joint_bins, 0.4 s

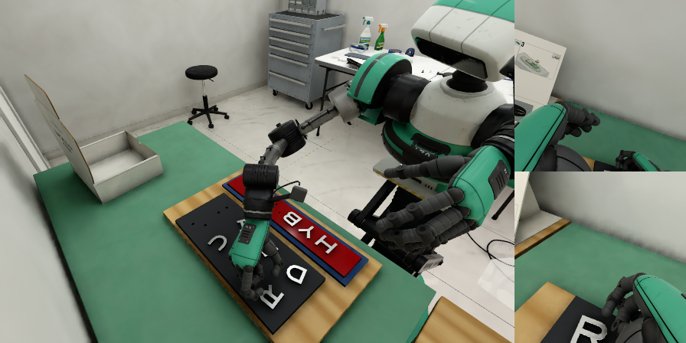R joints 62 26 -46 88 57 -65 37, 605 -9 58, -12 45 -88, 97 25 0, 19, tips 16 23 107, 17 71 108, 6 43 74, -10 40 66, -21 39 60. L joints 73 53 -33 138 -126 89 -63, 471 92 305, 40 -71 -58, -86 -51 4, 96, tips 15 12 123, 21 -106 124, 4 -106 125, -13 -107 122, -28 -104 102. Torso joints 218. Camera 786 207 573, -46 -64 -62, -81 59 -1

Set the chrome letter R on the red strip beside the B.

129 124 126 122 126 131 127 52 128 128 128 128 128 128 128 128 128 128 128 128 128 128 128 128 128 128 128 128 128 128 255 128 128 128 128 128 128 128 128 128 128 128 128 128 128 128 128
